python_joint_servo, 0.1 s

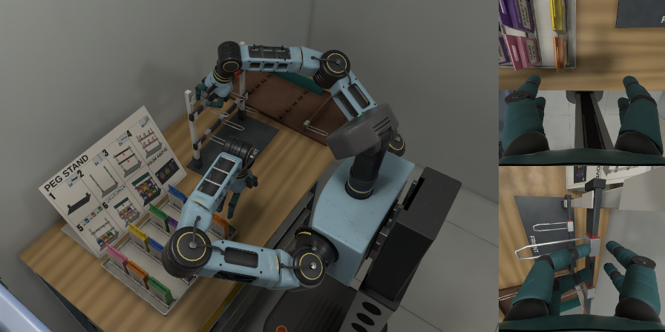R joints 120 21 -103 66 102 -84 41, 617 -117 1068, 35 1 -93, 93 6 35, 22, tips 19 4 122, 19 43 133, -19 43 131, -19 7 118. L joints 119 41 -98 122 -69 84 -9, 366 86 974, 6 -5 -100, 2 -100 6, 112, tips 19 66 131, 19 -66 131, -19 -66 131, -19 66 131. Torso joints 600. Base. Camera -84 669 2015, 36 -52 -77, -82 -58 0
right.servo_j([2.091, 0.369, -1.806, 1.161, 1.783, -1.458, 0.707])
right.gripper.move(0.022)
right.move_thumb(0.019, 0.004, 0.122)
right.move_index(0.019, 0.043, 0.133)
right.move_middle(-0.019, 0.043, 0.131)
right.move_ring(-0.019, 0.007, 0.118)
left.servo_j([2.070, 0.709, -1.705, 2.137, -1.201, 1.474, -0.155])
left.gripper.move(0.112)
left.move_thumb(0.019, 0.066, 0.131)
left.move_index(0.019, -0.066, 0.131)
left.move_middle(-0.019, -0.066, 0.131)
left.move_ring(-0.019, 0.066, 0.131)
torso.move(0.600)
base.move(0.000, 0.000, 0.000)

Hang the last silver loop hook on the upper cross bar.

right.servo_j([2.158, 0.403, -1.791, 1.198, 1.808, -1.528, 0.715])
right.move_thumb(0.019, 0.005, 0.121)
left.servo_j([2.070, 0.709, -1.704, 2.137, -1.200, 1.474, -0.154])
